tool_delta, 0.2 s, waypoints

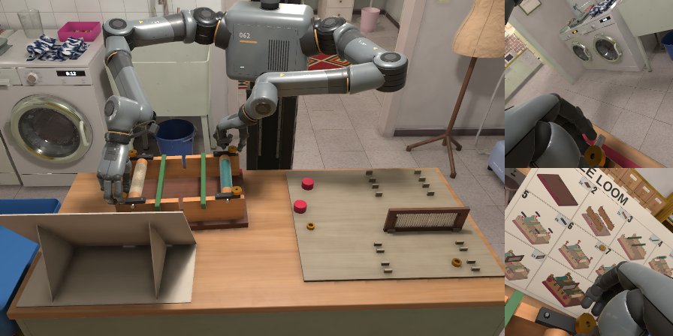R -341 708 832, -1 100 -4, -16 -4 -99, 32, tips 16 23 123, 26 71 124, 6 72 125, -13 40 63. L -56 705 1069, -3 100 1, 91 3 -42, 33, tips 17 -22 123, 26 -71 125, 6 -71 124, -13 -40 64. Base. Camera 839, 1 60 80, 100 -1 0

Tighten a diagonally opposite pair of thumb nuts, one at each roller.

R499499502500502470501t501499500i500500500m500500500r500500503 L500501503501498461501t499500500i500500500r500500503 B500500500
